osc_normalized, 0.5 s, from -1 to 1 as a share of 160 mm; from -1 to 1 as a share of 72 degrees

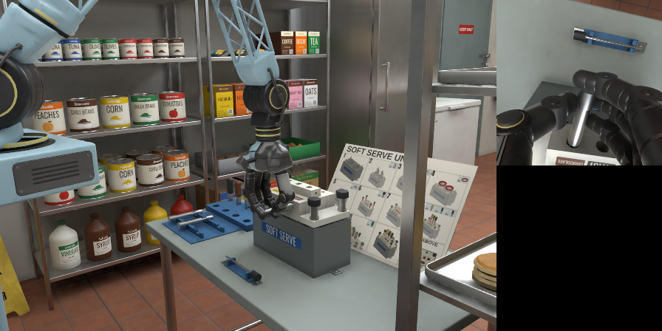R 560 -214 170, 3 -1 -100, 6 100 0, 15, tips 0 -12 173, 30 2 172, 0 26 179, -30 19 179. Base. Camera -203 -892 527, 69 68 -23, 70 -72 -3

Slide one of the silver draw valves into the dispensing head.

[0.005, -0.003, 0.010, -0.003, 0.010, -0.003, 0.99, 0.000, 0.000, 0.000, 0.000, 0.000, 0.000, 0.000, 0.000, 0.000, 0.000, 0.000, 0.000, 0.000, 0.000, 0.000]
